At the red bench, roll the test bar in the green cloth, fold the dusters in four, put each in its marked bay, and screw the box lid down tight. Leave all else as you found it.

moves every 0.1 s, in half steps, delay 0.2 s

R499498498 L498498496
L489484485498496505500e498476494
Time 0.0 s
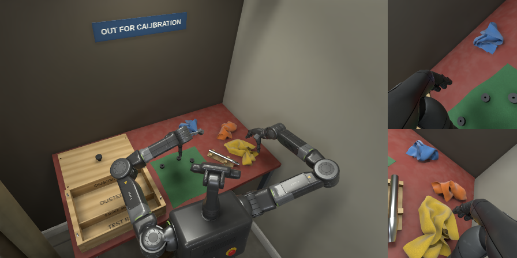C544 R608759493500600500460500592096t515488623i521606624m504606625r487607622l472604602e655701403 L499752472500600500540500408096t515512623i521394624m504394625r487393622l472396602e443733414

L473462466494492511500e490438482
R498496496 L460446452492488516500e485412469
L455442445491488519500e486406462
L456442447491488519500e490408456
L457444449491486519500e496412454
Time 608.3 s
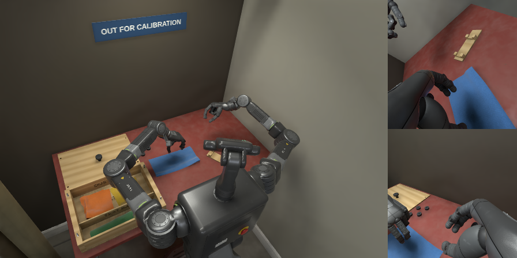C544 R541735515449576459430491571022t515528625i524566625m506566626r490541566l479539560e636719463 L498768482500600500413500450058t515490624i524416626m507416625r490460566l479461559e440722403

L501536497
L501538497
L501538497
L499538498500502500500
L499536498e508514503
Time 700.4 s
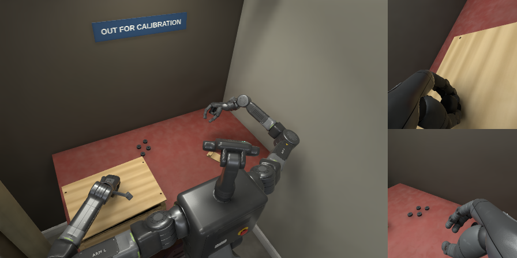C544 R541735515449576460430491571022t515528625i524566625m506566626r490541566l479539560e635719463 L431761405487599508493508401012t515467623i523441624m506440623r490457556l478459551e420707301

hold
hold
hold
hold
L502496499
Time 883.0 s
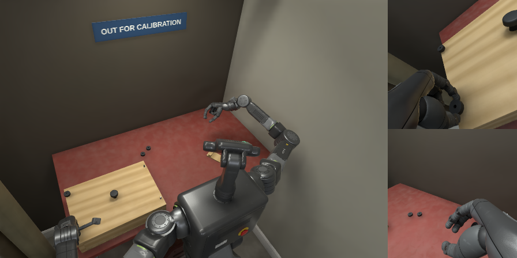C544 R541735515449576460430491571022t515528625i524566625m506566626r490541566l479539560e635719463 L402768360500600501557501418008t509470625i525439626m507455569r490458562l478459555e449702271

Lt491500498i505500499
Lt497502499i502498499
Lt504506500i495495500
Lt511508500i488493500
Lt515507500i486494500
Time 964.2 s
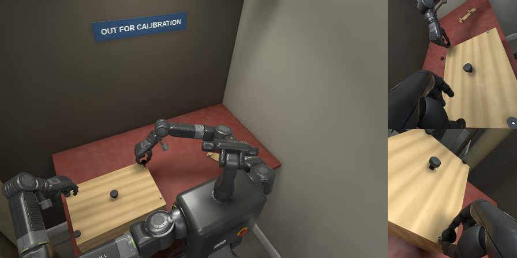C544 R458763452500600500409500458011t515528624i516564625m507545563r490543556l478542551e556724470 L396733379500600499441500419028t515483624i515423626m507457574r490460566l478461560e420707301

R503500501
hold
hold
hold
R504498498502500499500
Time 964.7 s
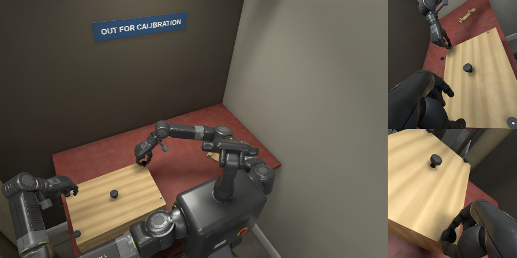C544 R458765453500600500409500458011t515528624i516564625m507545563r490543556l478542551e556725470 L396733379500600500441500419028t515483624i515423626m507457574r490460566l478461560e420707301

R503498497
R501500497
R502502499
R503504501
hold
R502502499
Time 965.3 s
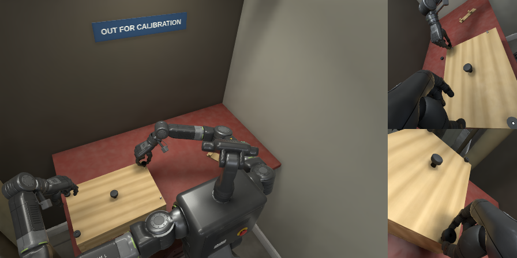C544 R458765452500600501409500458011t515528624i516564625m507545563r490543556l478542551e556725470 L396733379500600500441500419028t515483624i515423626m507457574r490460566l478461560e420707301

R504502498t500510497
R504504498
R503504501
hold
R502502499
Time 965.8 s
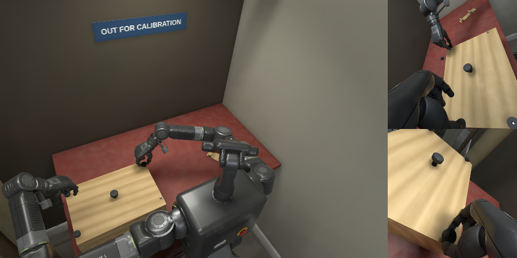C544 R458766452500600501409500458011t515528624i516564625m507545563r490543556l478542551e556726470 L396733379500600500441500419028t515483624i515423626m507457574r490460566l478461560e420707301

hold
R504502498
hold
R502502499
hold
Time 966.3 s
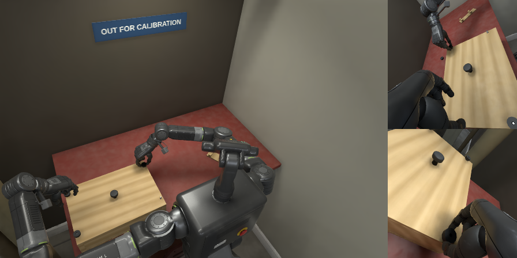C544 R458767452500600501409500458011t515528624i516564625m507545563r490543556l478542551e556727470 L396733379500600500441500419028t515483624i515423626m507457574r490460566l478461560e420707301

R502500499
hold
R502502499
hold
R502498499
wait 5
Rt501512497i501488497
Rt500502499i500498499m500500502r500500501l500500501
Rt500495500i500505500r500499502l500499502
R503498501t497496500i504504500m500500503r500499503
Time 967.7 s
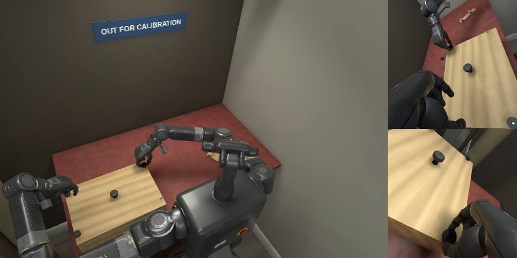C544 R458768452500600501409500458011t515528624i515564625m507545563r490543556l478542551e556727469 L396733379500600500441500419028t515483624i515423626m507457574r490460566l478461560e420707301

Rt491499500i509502500m500500503l501499502
Rt486504500i513496500r500500502
Rt486508500i513493500m500500502l501500502
Rt493509500i507492500r500500501
Rt501510500i499491499m500500501r500500501
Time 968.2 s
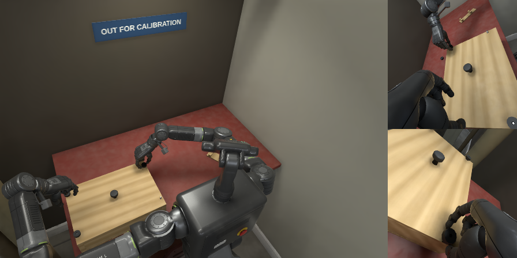C544 R458768452500600501409500458014t503526624i527565625m507545567r490542559l479540554e556727469 L396733379500600499441500419028t515483624i515423626m507457574r490460566l478461560e420707301

Rt508512499i493488497m500500501
Rt510511498i493488496
Rt511506499i495491497r500500501l500500501
Ri495492497m500500501
Rt511506499i493492496
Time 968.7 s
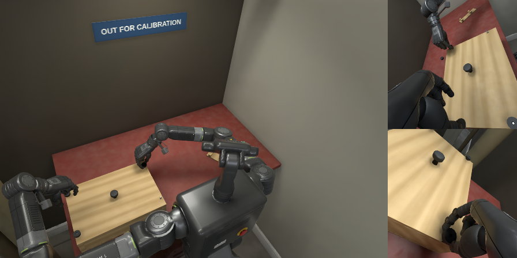C544 R458768452500600501409500458001t501535624i529557625m506544569r490542560l479541555e556727469 L396733379500600500441500419028t515483624i515423626m507457574r490460566l478461560e420707301

R504498498t512507498i493492496
Rt513508497i493491496
Rt513510497i494491496
Rt512511497i494490496
Rt511512496
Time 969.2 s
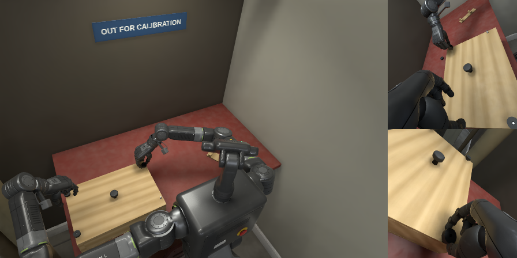C544 R458768452500600501409500458008t507530624i523562625m506544570r490543561l479541556e556727469 L396733379500600499441500419028t515483624i515423626m507457574r490460566l478461560e420707301

Rt509513496i498488496
Rt504498500i498502500
Rt502495500i498505500
Rt500496500i500504500
Rt494498500i506502500
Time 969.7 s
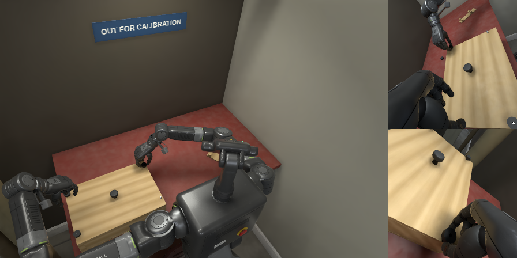C544 R458768452500600501409500458013t515526624i515565625m507545570r490543561l479541556e556727470 L396733379500600499441500419028t515483624i515423626m507457574r490460566l478461560e420707301

Rt487503500i512498500
Rt484507500i515493500
Rt488509500i511492500
Rt497509499i503491499
Rt506511499i495489498
